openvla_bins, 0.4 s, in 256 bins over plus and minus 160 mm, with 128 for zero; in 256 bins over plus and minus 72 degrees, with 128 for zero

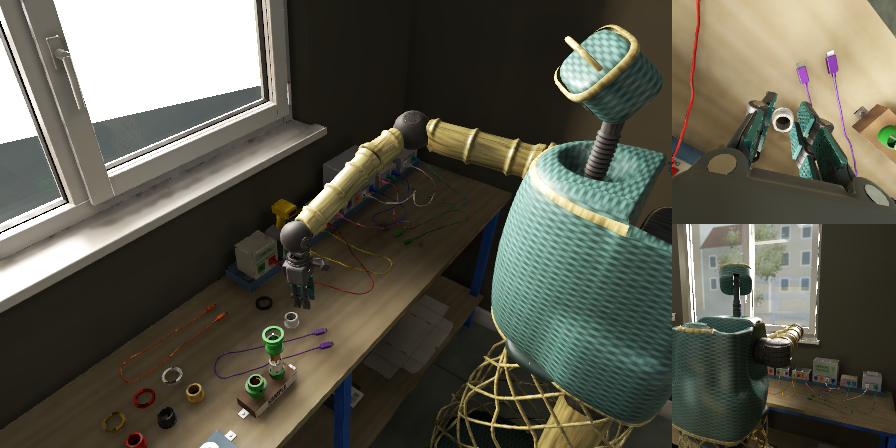R -96 222 1469, 5 81 58, -28 57 -77, 30. Camera 1162, 1 -81 -59

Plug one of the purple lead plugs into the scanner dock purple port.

140 156 115 129 89 99 68
